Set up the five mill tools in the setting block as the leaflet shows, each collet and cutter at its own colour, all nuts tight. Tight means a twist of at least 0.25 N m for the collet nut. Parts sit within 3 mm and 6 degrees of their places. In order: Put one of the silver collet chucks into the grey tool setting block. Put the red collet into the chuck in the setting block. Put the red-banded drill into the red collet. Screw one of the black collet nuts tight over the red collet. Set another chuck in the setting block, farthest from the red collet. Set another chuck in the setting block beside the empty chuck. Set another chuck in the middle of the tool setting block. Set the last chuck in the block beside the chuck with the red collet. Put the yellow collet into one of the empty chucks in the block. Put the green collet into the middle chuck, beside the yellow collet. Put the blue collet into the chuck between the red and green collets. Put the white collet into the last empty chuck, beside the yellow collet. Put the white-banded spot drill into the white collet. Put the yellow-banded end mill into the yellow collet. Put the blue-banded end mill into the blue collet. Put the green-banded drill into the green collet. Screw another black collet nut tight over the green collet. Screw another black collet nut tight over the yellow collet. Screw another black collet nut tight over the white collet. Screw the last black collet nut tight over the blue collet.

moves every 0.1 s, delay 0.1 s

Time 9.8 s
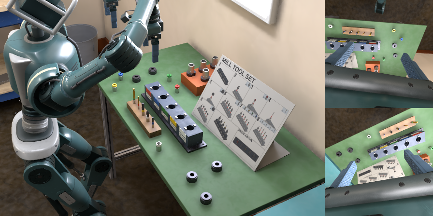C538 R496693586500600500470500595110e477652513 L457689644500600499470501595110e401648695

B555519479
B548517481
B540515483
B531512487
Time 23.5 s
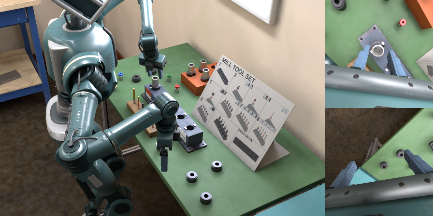C538 R507747507500600500508500600110e443711473 L498762653511596527592500462039e479669700

L532496521492498504500
L536508523491498504500e490514520
L536518523491499503500
L534524521492499503500
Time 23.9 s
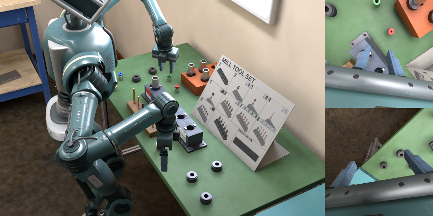C538 R507747507500600500508500600110e443711473 L512762662505599514593501464038e473672710

L525532516492498503500
L517536510492498503500
L509531505494499502500
L503523502496499501500
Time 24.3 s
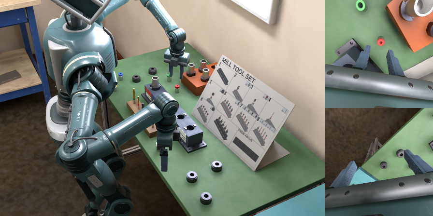C538 R507747507500600500508500600110e443711473 L522775668500600502594501466038e475684714

L500512500
hold
L500500499
hold
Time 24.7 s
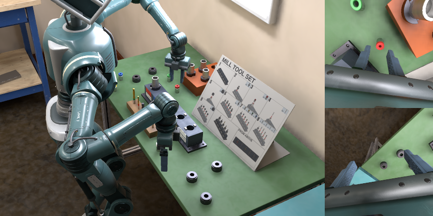C538 R507747507500600500508500600110e443711473 L523780669499600500594501467038e475688714

L500501500
L501507500
L502514499
L502517499e502518501
L500516500
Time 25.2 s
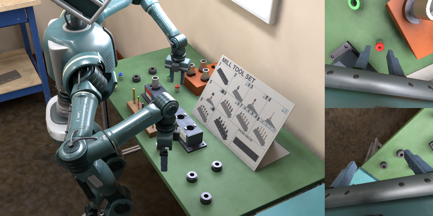C538 R507747507500600500508500600110e443711473 L523783668499600500594501467038e476690713

L500511501
L500506500
hold
hold
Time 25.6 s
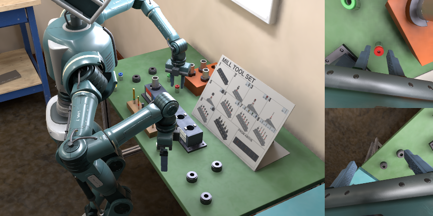C538 R507747507500600500508500600110e443711473 L523788668499600500594501467038e477695714

hold
L500500500499500500472
hold
L500500500500500500500
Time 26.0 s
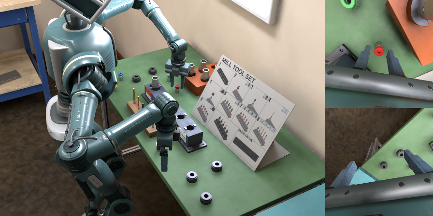C538 R507747507500600500508500600110e443711473 L523788668499600499594501467038e477695714

hold
hold
hold
hold
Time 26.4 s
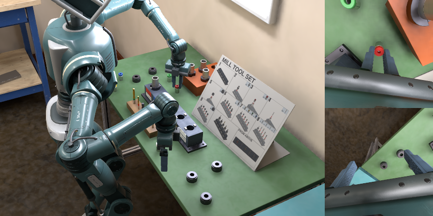C538 R507747507500600500508500600110e443711473 L523788668499600500594501467020e477695714

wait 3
L500497500
L500492500500500499500
L500477499
L498463499
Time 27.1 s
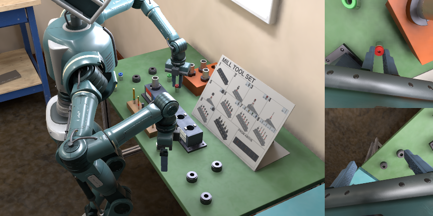C538 R507747507500600500508500600110e443711473 L523787668500600500594500467020e476694714

L494455496
L490454494
L484457490e488474504
L478461487
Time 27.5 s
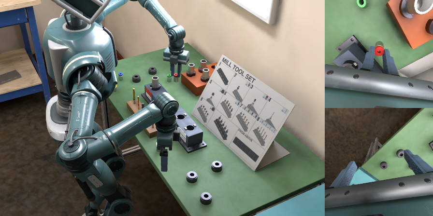C538 R507747507500600500508500600110e443711473 L521769667500600499594499467020e472685717

L471468482
L466475479
L464483479
L466490480
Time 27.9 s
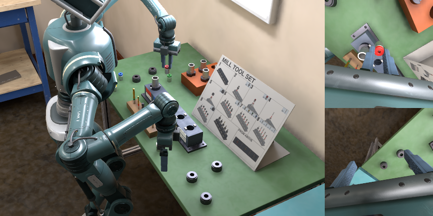C538 R507747507500600500508500600110e443711473 L508754660500600500594500466020e467676718

L475500485500501500500
L485508491
L494508496
hold
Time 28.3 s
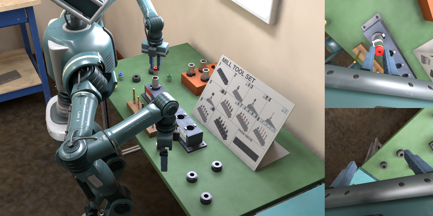C538 R507747507500600500508500600110e443711473 L497753653501600500594499466020e467675718

L500500500
hold
L500500500500500501500
L501502500503500507500
L501503499505500513500
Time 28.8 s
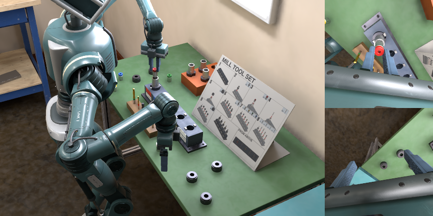C538 R507747507500600500508500600110e443711473 L497754653500600500594500466020e467675718

L502503498505500513500
L502503499504500509500
L501503500502500504500
L500503500
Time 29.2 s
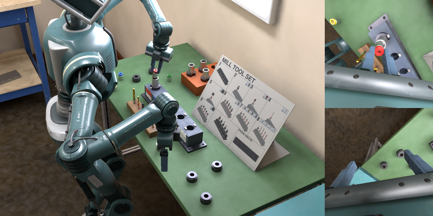C538 R507747507500600500508500600110e443711473 L498756652483598507592519466020e474676711

L501503500
L502502499
L502502499499500499500
L502502499499500498500
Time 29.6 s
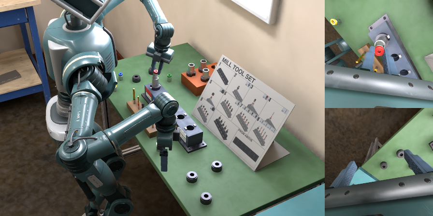C538 R507747507500600500508500600110e443711473 L498757652482598507592520466020e475677711

L500502500498500494500
L498501501497500492500e489495510
L498499501497500494500
hold
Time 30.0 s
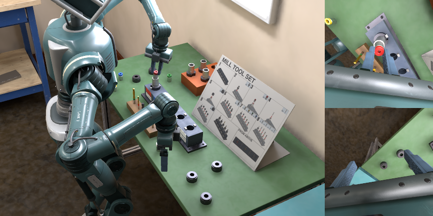C538 R507747507500600500508500600110e443711473 L498758652489599504593512466020e473676713

L500500500
hold
L500500500500500499500
L498500501499500495500
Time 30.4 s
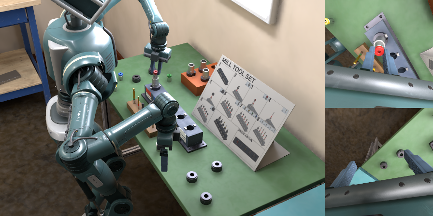C538 R507747507500600500508500600110e443711473 L498758652491600503593510466020e472676714

L497501501497500491500
L497506500
L498512500499500498500
L499515500
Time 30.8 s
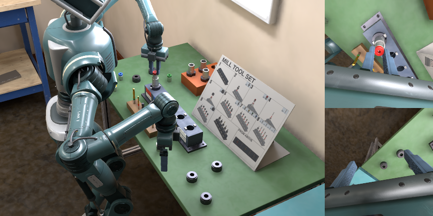C538 R507747507500600500508500600110e443711473 L497759652500600500594500466020e469676716

L499513500
L499507500
L499502500
hold
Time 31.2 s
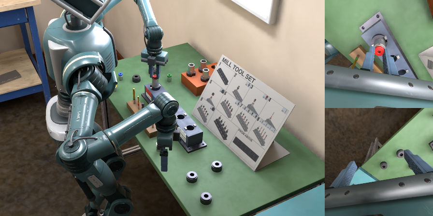C538 R507747507500600500508500600110e443711473 L497764652500600500594500466020e470679716

hold
L499500500
L499500500500500500514
hold
L500499500
hold
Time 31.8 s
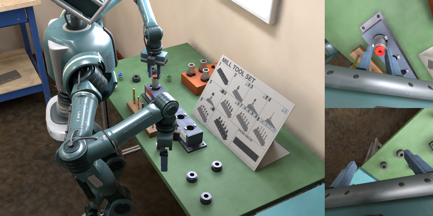C538 R507747507500600500508500600110e443711473 L497764652500600500594500466034e470679716

L501499500
L501494500
L499488498500500500490
L491484487500504501500
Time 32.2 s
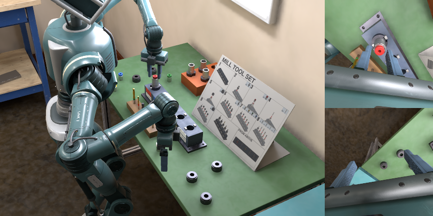C538 R507747507500600500508500600110e443711473 L497762652500600500594500466034e470678716

L482484474500507500500e510486483
L476492464500509500500e519487474
L473502458500510500500e526494467
L472512459500510500500e529500463
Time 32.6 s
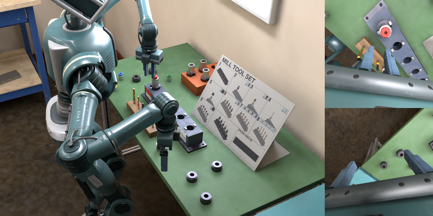C538 R507747507500600500508500600110e443711473 L490757642500600500590500457024e474673710

L475517463499510501500e527506462
L483518474499508501500
L490517486499505500500
L496511495
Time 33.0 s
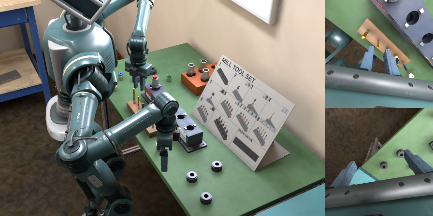C538 R507747507500600500508500600110e443711473 L480763627500600501584501445024e485675694

L499504499500501500500
hold
L500500500
L500502500
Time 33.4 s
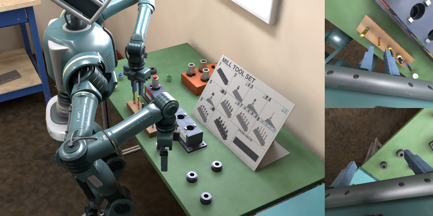C538 R507747507500600500508500600110e443711473 L478766626500600500582500443024e487677692

L500510501
L500519500
L499525500
L500527500
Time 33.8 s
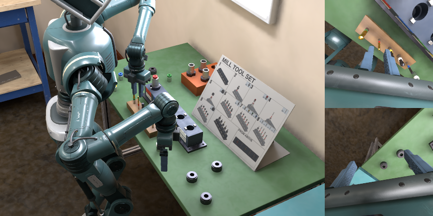C538 R507747507500600500508500600110e443711473 L478771626500600500582500443024e488680691

L500526500
L499522500e505515494
L500514500e503508495
L500506500e501504498
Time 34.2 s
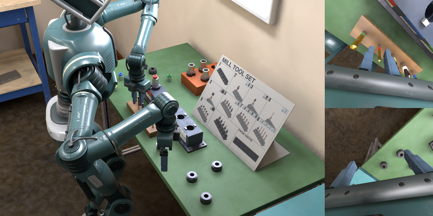C538 R507747507500600500508500600110e443712473 L478782626500600500582500443024e491688689

L500502500e501500500
hold
hold
L500500500500500500476
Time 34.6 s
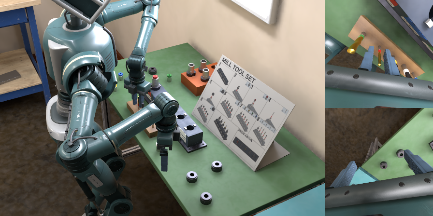C538 R507747507500600500508500600110e443711473 L478783626500600500582500443024e492688688

hold
hold
L500500500
hold
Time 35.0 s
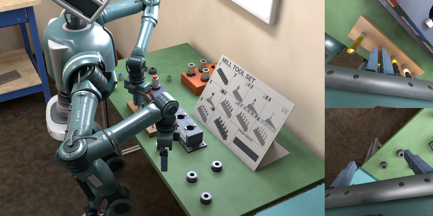C538 R507747507500600500508500600110e443711473 L478783626500600500582500443006e492688688

hold
hold
hold
L500495500
L500489500
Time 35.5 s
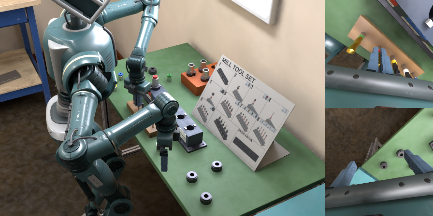C538 R507747507500600500508500600110e443711473 L478783626500600500582500443005e492689688

L500483500
L501478501
L505470508
L510465515
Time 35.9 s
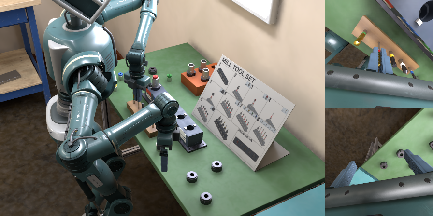C538 R507747507500600500508500600110e443711473 L479775626500600500582500443005e490684690

L515464522
L519465527
L521467530
L522469532
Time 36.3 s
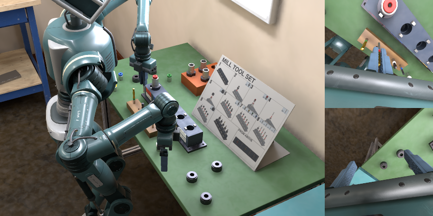C538 R507747507500600500508500600110e443711473 L486759637500600500582500443005e480674703

L522472532
L521477531
L516490524
L511502515
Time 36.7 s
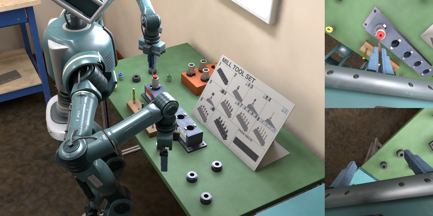C538 R507747507500600500508500600110e443711473 L495748650500600499582500443005e467671716

L505505507
hold
hold
L500500500
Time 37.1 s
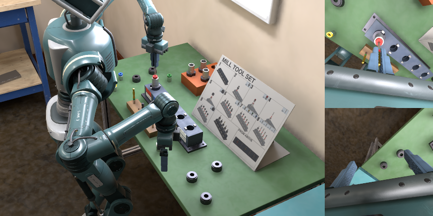C538 R507747507500600500508500600110e443711473 L497749653500600500582500443005e465673718

hold
L500503499
L499505499
L499506499
L500505500
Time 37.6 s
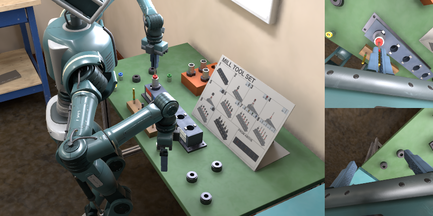C538 R507747507500600500508500600110e443711473 L497750653500600500582500443005e466673718

L500503500
hold
hold
L500506500e501500498
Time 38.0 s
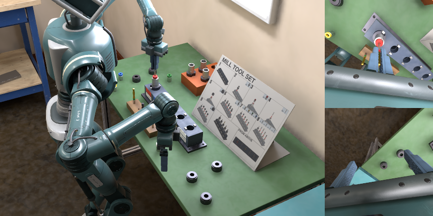C538 R507747507500600500508500600110e443711473 L497751653500600500582500443005e466674718

L500512500e503502498
L500514500
L500514500
L500514500
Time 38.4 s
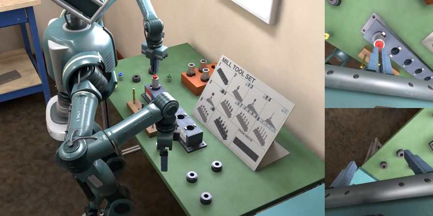C538 R507747507500600500508500600110e443711473 L497756653500600500582500443005e467675717

L500512500
L499508500
hold
hold
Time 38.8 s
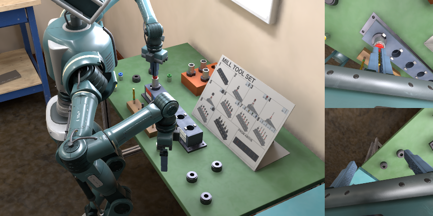C538 R507747507500600500508500600110e443711473 L497760653500600500582500443005e469677717

hold
L500500500
L500500500500500501513
L500499500
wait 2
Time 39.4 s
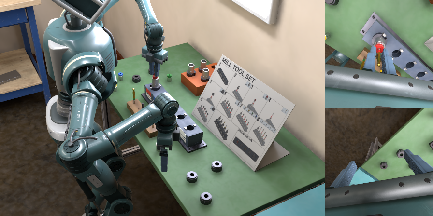C538 R507747507500600500508500600110e443711473 L497760653499600500582501443018e469677717

L500498500
L500490500
L500480500
L500470500
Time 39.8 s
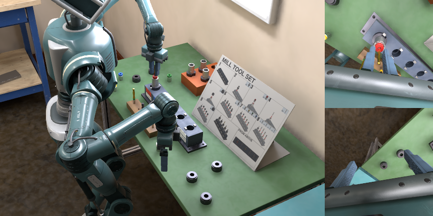C538 R507747507500600500508500600110e443711473 L497758653500600500582500443018e468676717

L501466503500500500540
L499477519500496500500
L497493536500492500500e468502523
L496508546500490501500e464510527
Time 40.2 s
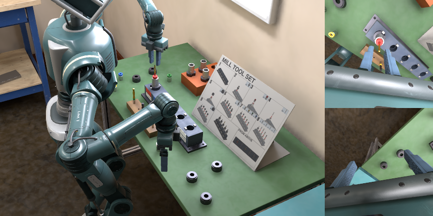C538 R507747507500600500508500600110e443711473 L497746656500600500583500445030e462672720

L496516549500489501500
L496522550500489500500
L496524550500489500500
L496525549501489500500e465529518
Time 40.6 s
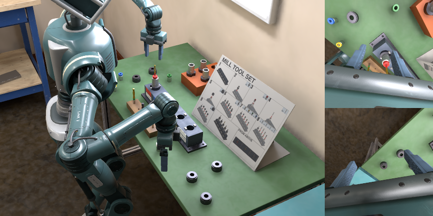C538 R507747507500600500508500600110e443711473 L495752677499600499591500459058e446679731

L496527547501489500500
L496530545501489500500e473526509
L496533542501490500500
L497537536500490500500
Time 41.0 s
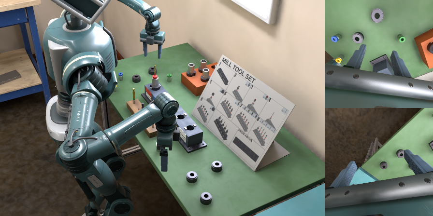C538 R507747507500600500508500600110e443711473 L493764698499600499597500475058e432691738

L498539528500490500500e493514502
L498534517501492500500e500514501
L499526508501494500500e503509500
L500513503e503503500
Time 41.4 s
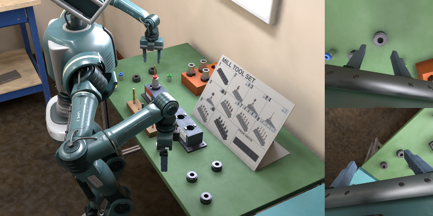C538 R507747507500600500508500600110e443711473 L492780711499600499599501489058e428698739

hold
L500500500
hold
L500502500
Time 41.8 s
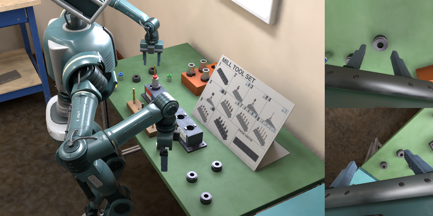C538 R507747507500600500508500600110e443711473 L492783711499600500600501491058e429699738

L501509501
L501517502
L501520502
L500519501
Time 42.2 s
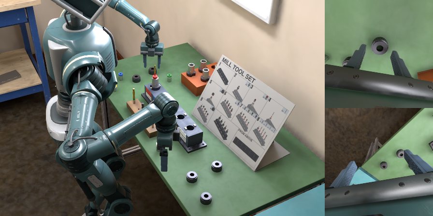C538 R507747507500600500508500600110e443711473 L493788712499600500600501491058e430700738

L500513499
L500506500
hold
L500501500
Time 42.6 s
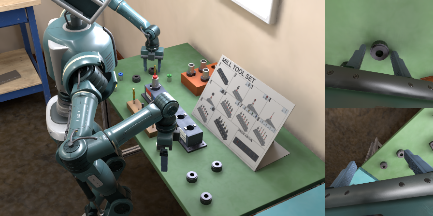C538 R507747507500600500508500600110e443711473 L493793712499600500600501491058e433701738

L500500500500500500472
L500500500
hold
hold
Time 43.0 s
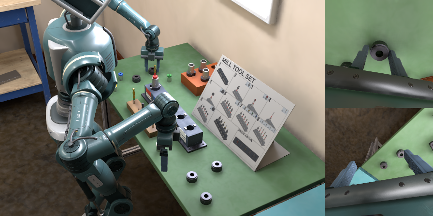C538 R507747507500600500508500600110e443711473 L493793712499600500600501491042e433701738

hold
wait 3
L500497500
L501492498500500499500
L504478490
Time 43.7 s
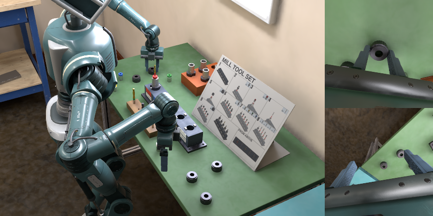C538 R507747507500600500508500600110e443711473 L493792712499600500600501491041e433701738

L507465481
L511460472e510487498
L513462466e519484496
L514463463
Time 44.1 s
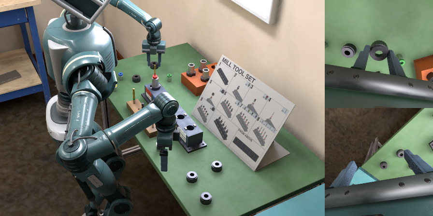C538 R507747507500600500508500600110e443711473 L496778702500600500600500491041e433698738

L514464462500500500500
L514465461
L513466460
L511466460
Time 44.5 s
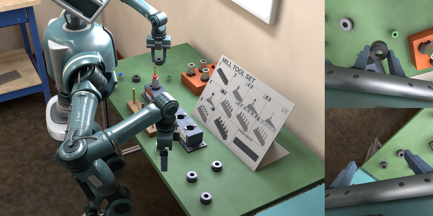C538 R507747507500600500508500600110e443711473 L502762685500600500600500491041e445691734

L508466460e527480484
L503466460e524478483
L497465459e522477481
L488469461
